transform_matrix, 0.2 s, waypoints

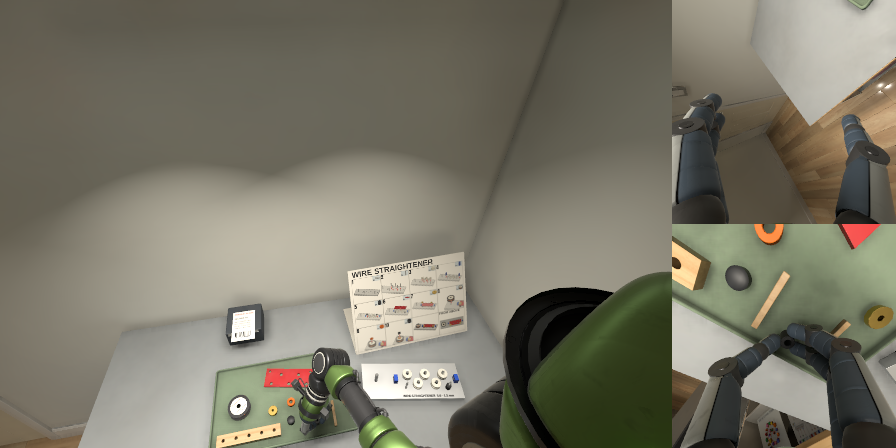R 425 -168 837, 0 0 -100, 35 -94 0, 7, tips 0 -12 145, 12 12 146, -12 13 147. L 402 277 1104, 73 12 -67, -66 -12 -74, 126, tips 0 75 145, 12 -74 147, -12 -74 147. Base. Camera 106 -44 1838, 67 -39 -63, -51 -86 0
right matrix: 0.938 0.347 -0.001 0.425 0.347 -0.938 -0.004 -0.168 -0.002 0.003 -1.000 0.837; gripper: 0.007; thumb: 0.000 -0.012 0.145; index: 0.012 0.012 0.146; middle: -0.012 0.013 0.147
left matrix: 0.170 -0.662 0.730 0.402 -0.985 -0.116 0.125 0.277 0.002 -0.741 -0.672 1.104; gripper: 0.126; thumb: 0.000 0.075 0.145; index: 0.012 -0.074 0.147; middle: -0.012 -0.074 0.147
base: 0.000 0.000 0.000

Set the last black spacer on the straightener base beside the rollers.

right matrix: 0.887 0.462 -0.002 0.420 0.462 -0.887 -0.004 -0.189 -0.004 0.002 -1.000 0.876; gripper: 0.000; thumb: 0.000 -0.009 0.144; index: 0.012 0.011 0.145; middle: -0.012 0.009 0.146
left matrix: 0.172 -0.658 0.733 0.401 -0.985 -0.115 0.127 0.277 0.001 -0.744 -0.668 1.104
base: 0.001 0.000 0.000
